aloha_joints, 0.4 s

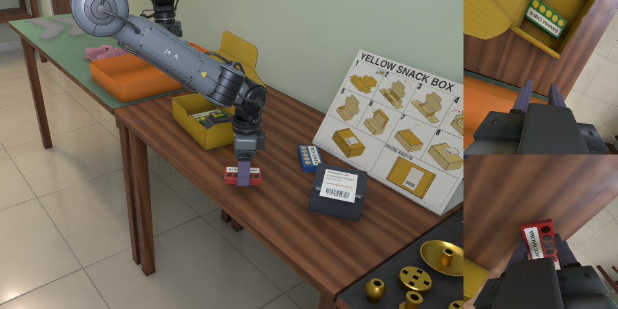R joints -32 2 14 92 -18 -59 37, 176 -331 51, 1 0 -100, -52 -85 0, 54. L joints -7 45 -41 111 -55 -50 35, 211 193 161, 0 -15 -99, -94 -33 6, 36. Torso joints 683. Base. Camera -334 -1101 666, 45 73 -52, 86 -51 4
[-0.125, 0.781, -0.720, 1.937, -0.960, -0.878, 0.608, 0.38, -0.560, 0.037, 0.248, 1.601, -0.319, -1.033, 0.638, 0.58, 0.683, 0.000, 0.000, 0.000]

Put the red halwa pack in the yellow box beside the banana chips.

[-0.125, 0.781, -0.720, 1.937, -0.959, -0.878, 0.608, 0.38, -0.589, 0.013, 0.283, 1.691, -0.365, -1.091, 0.650, 0.55, 0.683, 0.000, 0.000, 0.000]
